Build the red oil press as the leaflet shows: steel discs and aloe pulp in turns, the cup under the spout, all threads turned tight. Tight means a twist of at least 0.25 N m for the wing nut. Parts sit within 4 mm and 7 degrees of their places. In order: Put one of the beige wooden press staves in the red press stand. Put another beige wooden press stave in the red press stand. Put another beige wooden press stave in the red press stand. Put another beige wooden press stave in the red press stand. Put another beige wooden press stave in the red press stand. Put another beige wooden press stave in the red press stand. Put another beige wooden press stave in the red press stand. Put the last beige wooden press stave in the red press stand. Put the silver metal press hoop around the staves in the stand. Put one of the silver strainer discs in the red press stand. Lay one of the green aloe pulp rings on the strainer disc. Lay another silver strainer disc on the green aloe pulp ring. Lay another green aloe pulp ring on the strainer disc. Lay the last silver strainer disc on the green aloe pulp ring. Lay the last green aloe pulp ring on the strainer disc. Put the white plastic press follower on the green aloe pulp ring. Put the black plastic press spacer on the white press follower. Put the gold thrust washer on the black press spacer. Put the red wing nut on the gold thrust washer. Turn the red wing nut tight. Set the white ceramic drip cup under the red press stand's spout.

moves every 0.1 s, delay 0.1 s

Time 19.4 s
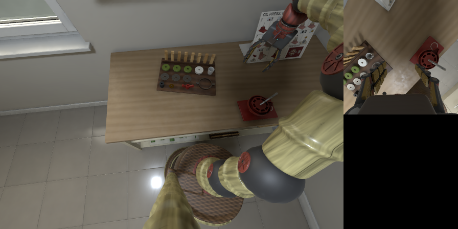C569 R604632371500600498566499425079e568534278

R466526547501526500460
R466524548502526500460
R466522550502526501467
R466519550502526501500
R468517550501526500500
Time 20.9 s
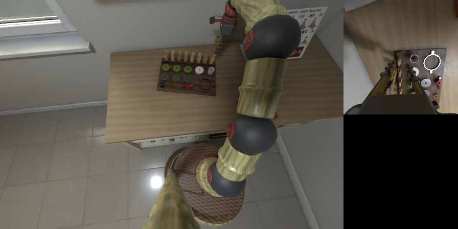C569 R573654417500600500489500401028e561558316

hold
hold
R502497499
R502496498
hold
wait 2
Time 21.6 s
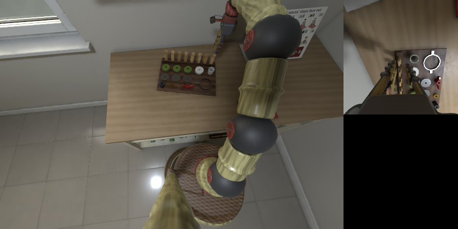C569 R574653417500600500489500401028e561558316

R500502501500500499500
R499506503500499499500
R498513504
R499519503
R500523501
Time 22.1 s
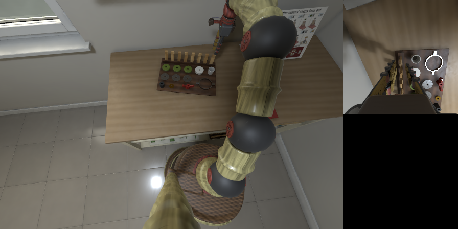C569 R573659419501600500490500401028e561561318

R501521499
R500517498
R500511497
R500505498
R501500499
